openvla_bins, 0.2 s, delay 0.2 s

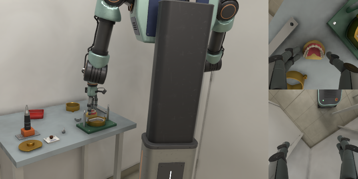R 354 -101 1555, -8 96 26, -98 -3 -18, 126, tips 0 -75 146, 12 74 147, -12 74 147. L -253 119 1380, -8 96 26, -8 25 -96, 71, tips 0 45 146, 12 -43 147, -12 -44 147. Base. Camera 1380, 8 -96 -26

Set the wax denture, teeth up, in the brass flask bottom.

128 128 128 128 128 128 255 128 128 128 128 128 128 128 128 128 128 128 128 128 128 128 138 128 125 128 128 131 128 128 131 128 128 128 128
